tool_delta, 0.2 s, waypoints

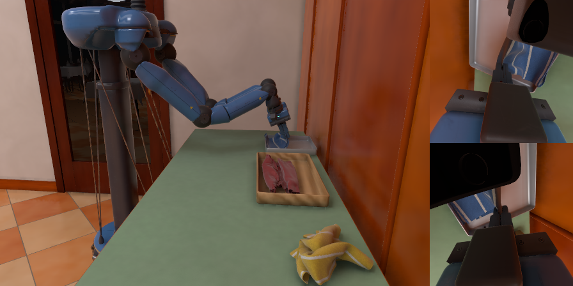R 329 391 1403, 40 91 3, 91 -40 -15, 6. L 344 383 1511, 38 91 -13, -91 39 8, 2. Base. Camera 468, 0 29 96, 100 1 0

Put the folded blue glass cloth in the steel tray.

R499516521503499500498 L499485521498500500498 B500500500
